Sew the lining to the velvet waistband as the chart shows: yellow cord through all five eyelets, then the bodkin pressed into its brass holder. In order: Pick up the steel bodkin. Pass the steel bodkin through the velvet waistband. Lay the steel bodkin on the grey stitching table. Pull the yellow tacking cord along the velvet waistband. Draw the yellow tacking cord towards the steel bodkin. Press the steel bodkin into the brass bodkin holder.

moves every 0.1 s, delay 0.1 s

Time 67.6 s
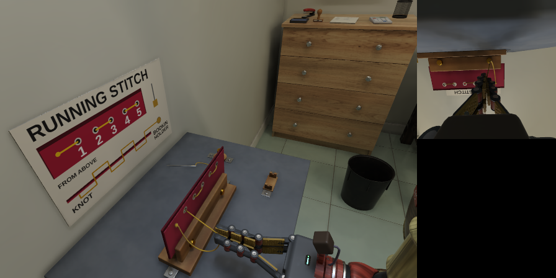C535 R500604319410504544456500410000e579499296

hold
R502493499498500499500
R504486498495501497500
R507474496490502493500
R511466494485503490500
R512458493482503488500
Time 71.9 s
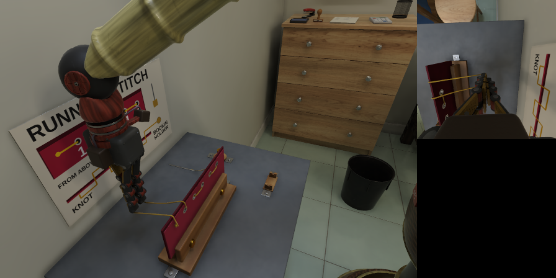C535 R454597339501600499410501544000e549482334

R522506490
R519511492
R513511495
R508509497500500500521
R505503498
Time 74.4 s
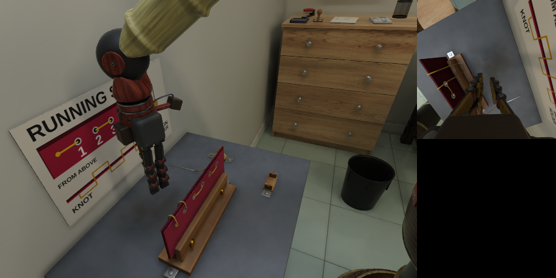C535 R464594352500600500440500580017e555471341

R520501532500549500500
R519501531500549500500
R519500532500549499500
R519501531500549499500
R519500531501548500500
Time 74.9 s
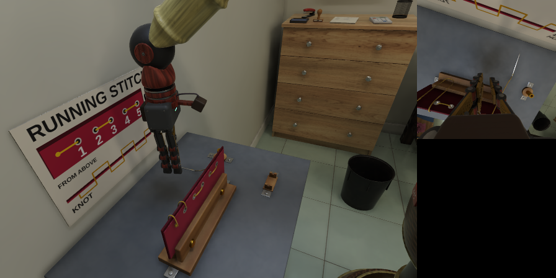C535 R473595370500600499529500596017e560467351

R518501530501547500500
R518506528500540500500
R516513526500531500500
R514521522500519500500
R511524518500509500500
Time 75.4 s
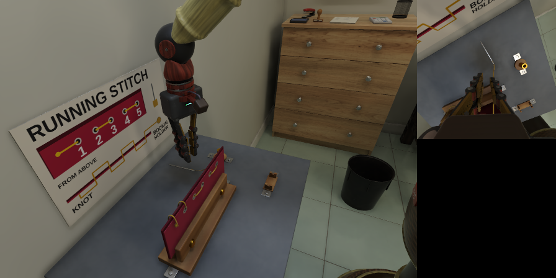C535 R481598383500600500581500559017e562466357

R507520512
R505512508
hold
hold
R501498500
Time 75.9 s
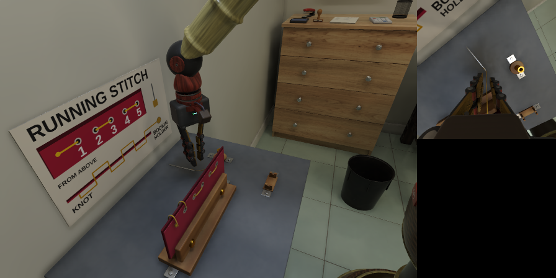C535 R483607389500600499585500552017e561471361

hold
hold
hold
R502498500
hold
hold
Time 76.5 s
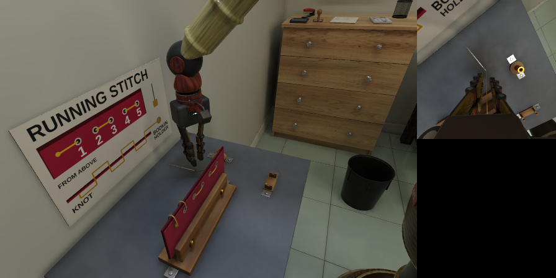C535 R483607389500600500585500552017e561471361

R502502500
R502507499
R502514498
R502517497
R503519497
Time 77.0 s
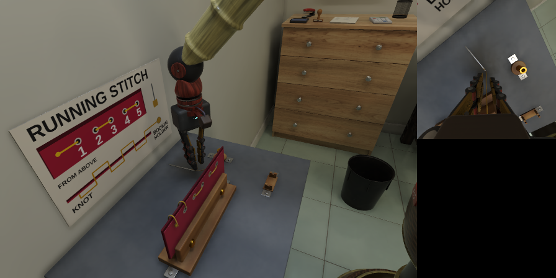C535 R484613388500600499585500552017e560475361

R502517498
R502513498
R502508499
R501502500
hold
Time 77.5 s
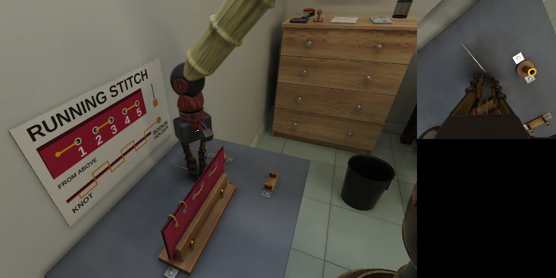C535 R484619387500600500585500552017e558479361

R501498500
R501498500500500500483
Re495503501
hold
hold
hold
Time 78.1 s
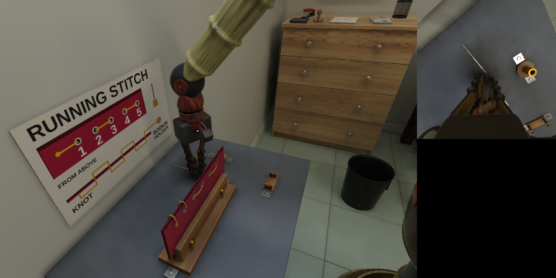C535 R484619387500600500585500552009e558478362

hold
R502498500
hold
hold
hold
